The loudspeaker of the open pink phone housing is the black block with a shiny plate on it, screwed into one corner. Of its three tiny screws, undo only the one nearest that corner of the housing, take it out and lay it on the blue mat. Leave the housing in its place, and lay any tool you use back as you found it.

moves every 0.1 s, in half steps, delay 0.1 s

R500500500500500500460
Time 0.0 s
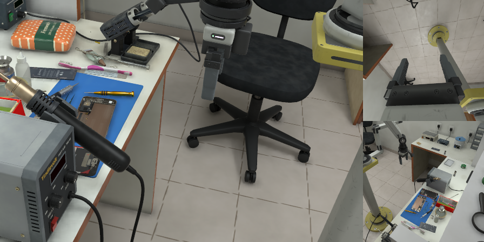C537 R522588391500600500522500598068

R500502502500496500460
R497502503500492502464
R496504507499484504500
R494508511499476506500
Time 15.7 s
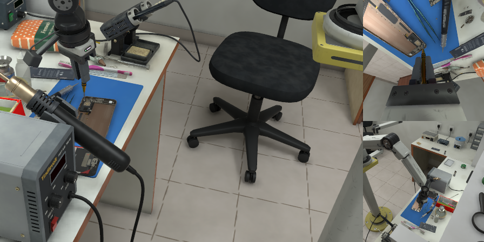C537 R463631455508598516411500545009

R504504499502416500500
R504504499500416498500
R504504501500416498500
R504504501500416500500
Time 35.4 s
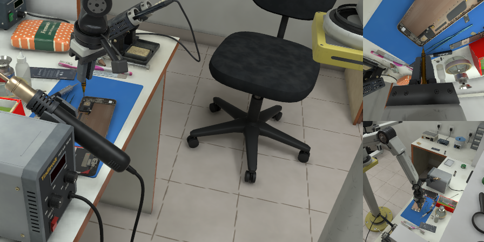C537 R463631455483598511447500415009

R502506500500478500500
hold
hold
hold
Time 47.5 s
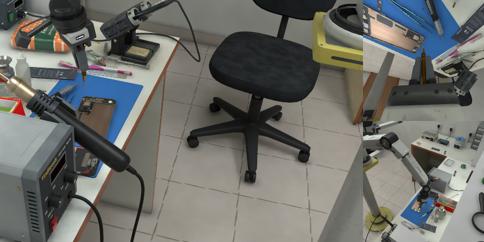C537 R462625457520598509460500592009

R499496504500606502500
R501498504501566506500
R506500501501526513500
R510500500504506521500
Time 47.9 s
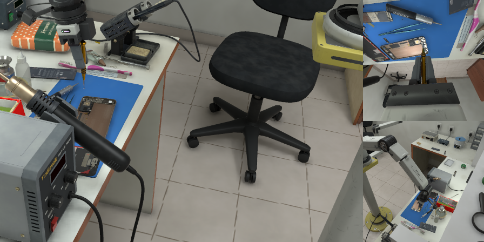C537 R462624458518598496520500598009

R512502501506502528500
R514504501507502532500
R516506501509502535500
R516506501508502537500
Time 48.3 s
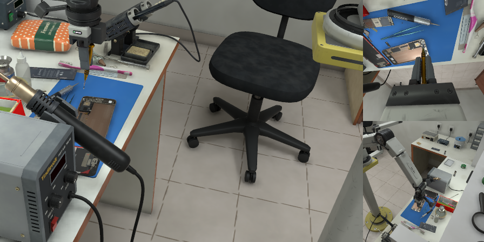C537 R465625458497600501522500598009

R516506499508500537500
R516508501509500535500
R514510501509502535500
R512510501506500536500
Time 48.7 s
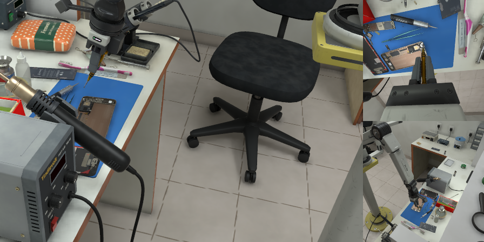C537 R469627458471595507523500597009

R512510503506498536500
R513512505507496534500
R513514507505494534500
R511514506505490536500
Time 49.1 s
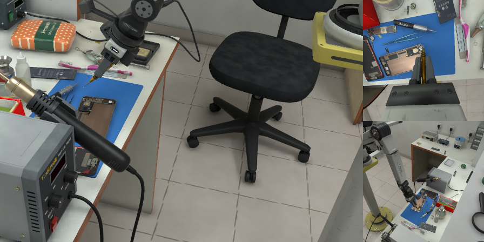C537 R471629459447584510521501598009

R509514508503488535500
R509514508503486533500
R509514508503486533500
R508516510503486535500
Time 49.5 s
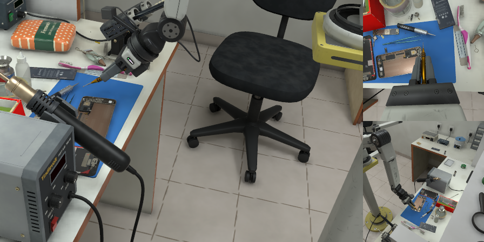C537 R473632460427568506511503599009

R508518512503486535500
R506516511503486533500
R504516509503488533500
R502518509503488533500
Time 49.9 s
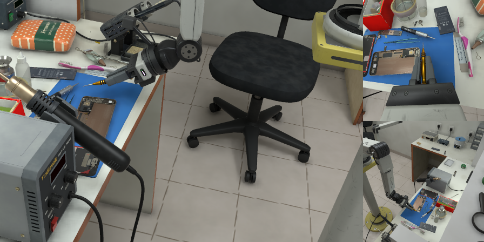C537 R475636463412547499500502600009

R502520509501488531500
R503524507501492525500
R503526503500496518500
R502524500499498512500
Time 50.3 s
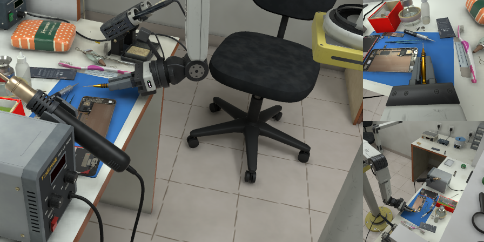C537 R475640464404528493493501600009

R500520502500500508500
R500512502
R500506500
hold
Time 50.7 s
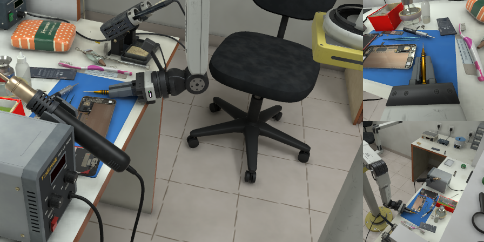C537 R475644464403523493493500600009

hold
R500502500500500500510
R500502500500500500507
hold
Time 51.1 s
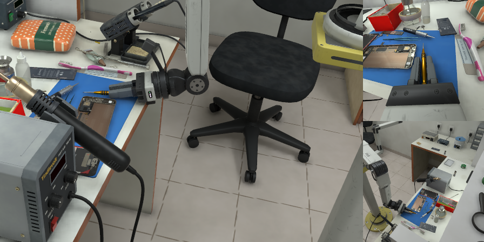C537 R475644464403522493493500600016

hold
R500500500498500498500
R500496498499500496500
R498490500500500492500
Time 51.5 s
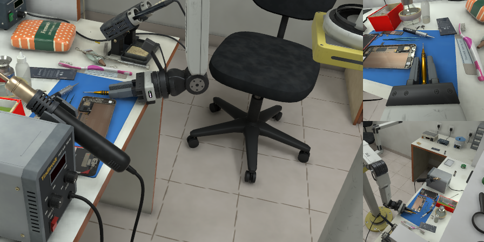C537 R476644464403524493493501600016

R498482500503500488500
R496480499501500484500
R490480498500500480500
R482486498501500476500
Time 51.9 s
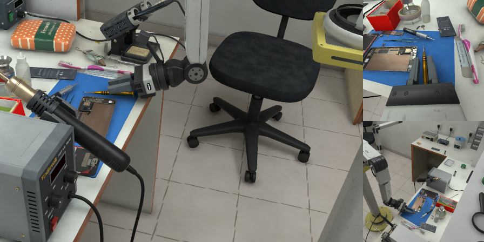C537 R474640464407535493493501600016

R474494498502500470500
R469500500503500466500
R466500499503500466500
R466500497501500466500
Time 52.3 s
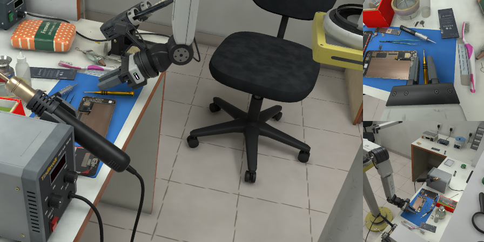C537 R468639464417556494493500600016

R468502497501500466500
R470502498503500466500
R472504498503500468500
R476508499502500474500
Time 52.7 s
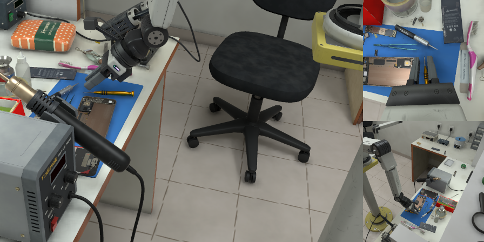C537 R461639463433574495493500600016

R485514501502500482500
R494514499
R498512498
R498508500
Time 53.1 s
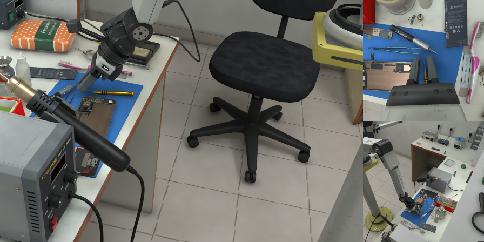C537 R459642463440580496493500600016

hold
hold
R502500500500500498493
hold
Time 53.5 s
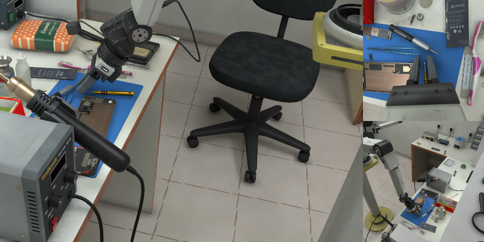C537 R459643463440580496493500600008

hold
hold
R498504500
R498508500
R500508500
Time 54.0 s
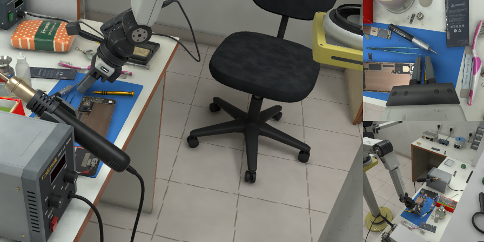C537 R459643463440580496493500600008

R500506502
hold
hold
hold
R500500500500500500497
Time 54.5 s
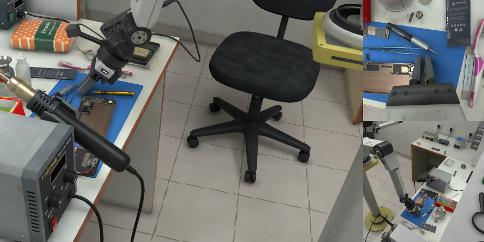C537 R459644463440580496493500600008

hold
hold
hold
hold
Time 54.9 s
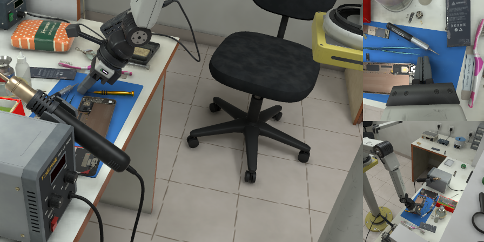C537 R459644463440580496493500600001

hold
R498500500
R496500499
R494500499
R492500498
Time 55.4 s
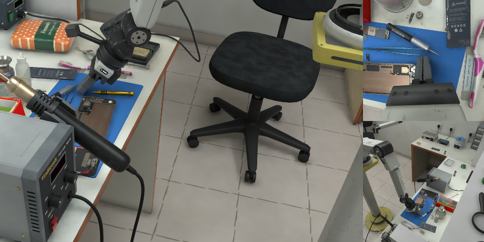C537 R459644463440580496493500600001

R492500498
R492500500
R496502501
hold
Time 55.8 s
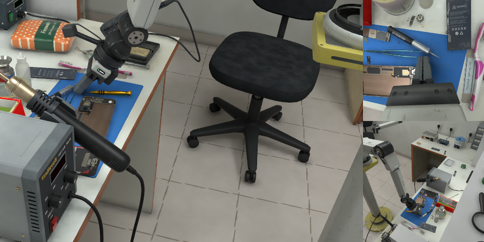C537 R457644463440580496493500600001

R500502500
hold
hold
R502500500
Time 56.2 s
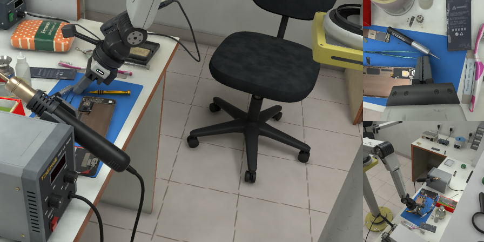C537 R457644463440580496493500600001

R506498499
R508498500
R508498502
R506500501
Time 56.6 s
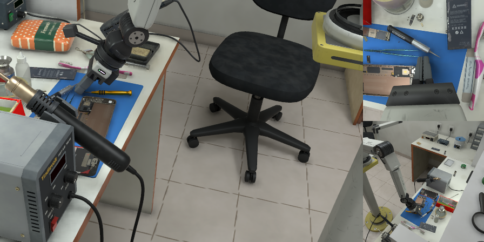C537 R458644463440580496493500600001

R506500501500500500508
hold
hold
hold
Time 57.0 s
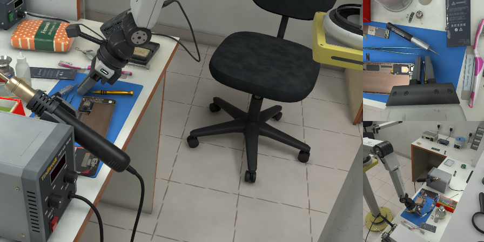C537 R459644463440580496493500600007

hold
hold
R500494498
R500486498
R500480500
